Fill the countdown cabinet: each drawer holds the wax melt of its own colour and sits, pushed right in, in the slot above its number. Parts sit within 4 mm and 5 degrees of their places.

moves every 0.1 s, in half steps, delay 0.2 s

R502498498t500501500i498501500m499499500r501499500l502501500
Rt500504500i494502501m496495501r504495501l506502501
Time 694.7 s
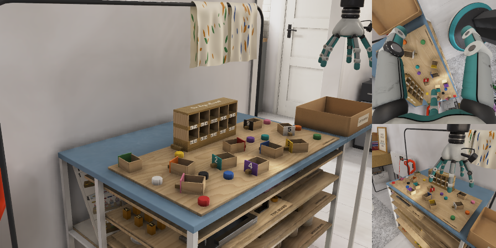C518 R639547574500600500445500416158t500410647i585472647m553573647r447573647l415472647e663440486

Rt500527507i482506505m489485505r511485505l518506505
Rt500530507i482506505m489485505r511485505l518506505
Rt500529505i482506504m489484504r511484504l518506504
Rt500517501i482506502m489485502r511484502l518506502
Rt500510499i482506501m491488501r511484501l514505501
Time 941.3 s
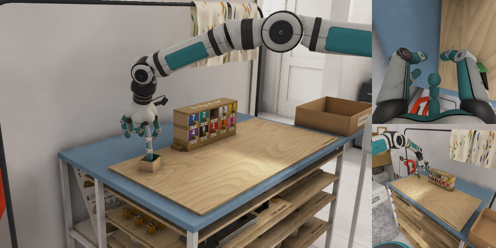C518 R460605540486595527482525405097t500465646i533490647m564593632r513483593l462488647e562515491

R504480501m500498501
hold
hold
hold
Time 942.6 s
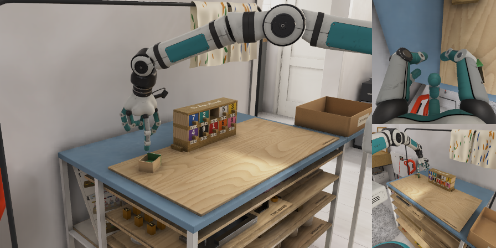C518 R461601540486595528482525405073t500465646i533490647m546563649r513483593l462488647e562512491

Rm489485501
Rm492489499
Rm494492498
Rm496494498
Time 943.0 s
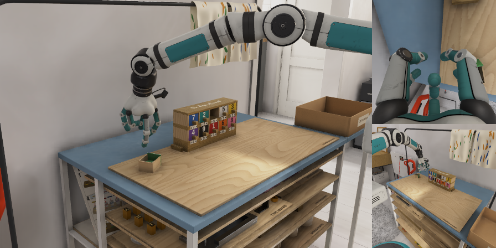C518 R461601540486595528482525405057t500465646i533490647m531543651r513483593l462488647e562512491

Rm496494498
Rm496495497
Rm497496497
hold
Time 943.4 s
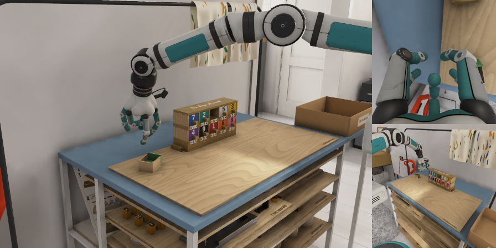C518 R461601540486595528482525405051t500465646i533490647m527536649r513483593l462488647e562512491

R504498499
R510500487496492497500
R518502472489484494500
R529504453483474490500
R536506440478464485500
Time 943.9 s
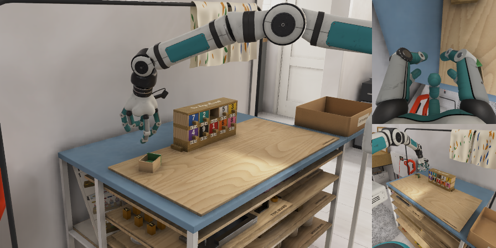C518 R461602539486596526485524404049t500465646i533490647m524533646r513483593l462488647e562511491

R537508432476460483500
R537508436478464483500
R531506450484472486500
R521502466489480488500
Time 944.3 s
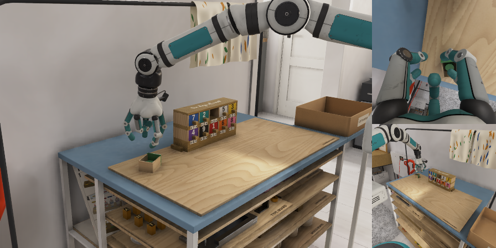C518 R469604524493600507514508401049t500465646i533490647m524533646r513483593l462488647e564504490

R513500482493488493500
hold
hold
hold
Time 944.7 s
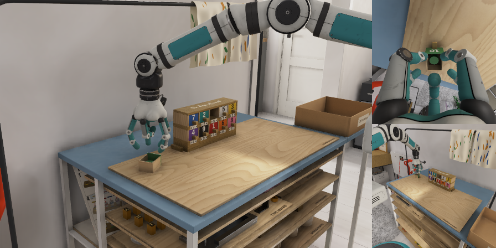C518 R472605518500600500527500404049t500465646i533490647m524533646r513483593l462488647e563505489

R508508515494500503500
R514520530485500506500
R517530537477500509500
R514536530474500511500
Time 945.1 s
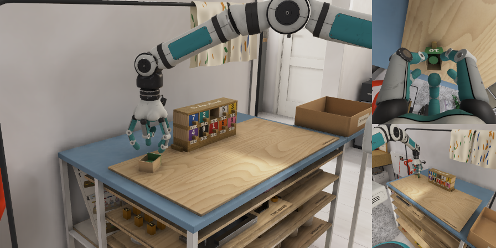C518 R473606520499600496527497404049t500465646i533490647m524533646r513483593l462488647e564506492

R509536519476500511500
R507530509481500507500
R503514504489500505500
hold
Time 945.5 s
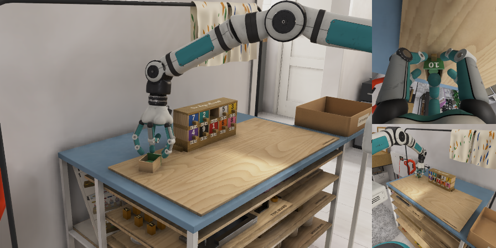C518 R475614525492597479528482406049t500465646i533490647m524533646r513483593l462488647e565513500

hold
R504498501
Rm494492500l510503499
Rm494493501l510503500
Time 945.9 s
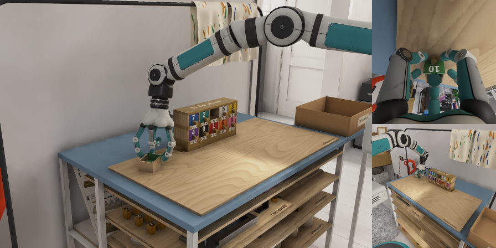C518 R475615525491597476528479406049t500465646i533490647m524533646r513483593l462488647e566514500

Rm494492500l509503499
Rm496495500l505501500
Rm495493499l506502499
Rm493490498l508503499
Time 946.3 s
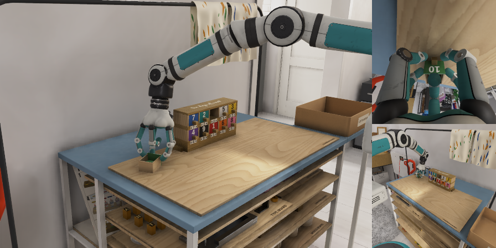C518 R475615525491597476528479406043t500465646i533490647m519527648r513483593l470490647e566514500

Rm492489496l511504497
Rm491487495l513506496
Rm489487493l514508494
Rm488488493l514509493
hold
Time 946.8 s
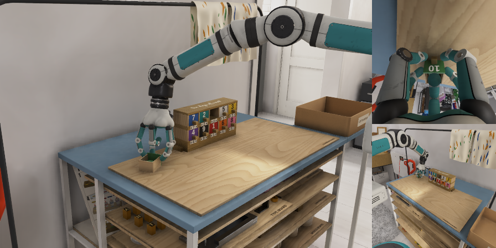C518 R475615525491597476528479406042t500465646i533490647m520524648r513483593l471489648e566513500

hold
R502478500
R504456499500502500500
R514436488500510500500
R530434476500520500500
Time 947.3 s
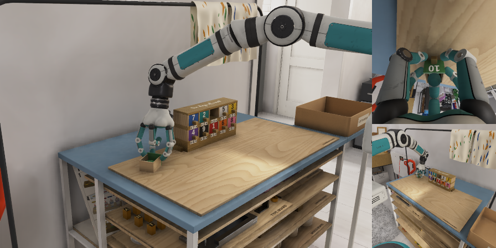C518 R475614525491597476528479406042t500465646i533490647m520524648r513483593l471490648e566513500

R547452468500534502500
R559480466498546502500
R571492479498554500500
R585488514498560500500
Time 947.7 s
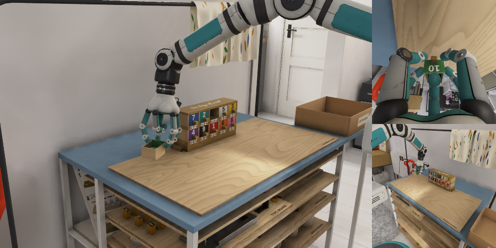C518 R481602521487597478513480403042t500465646i533490647m520524648r513483593l471490648e571494497

R595482543498566502500
R601480560498568502500
R600480564498568500500
R598480564500570500500
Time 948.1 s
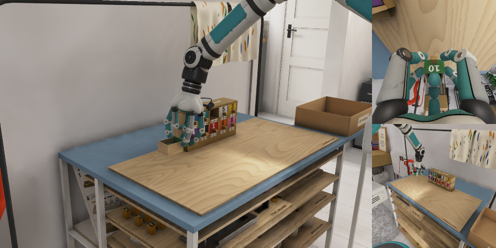C518 R498600523477596485470478407042t500465646i533490647m520523648r513483593l472490648e583475496

R599480562500570500500
R599480562500568500500
R598482564500568500500
R598482564502568500500
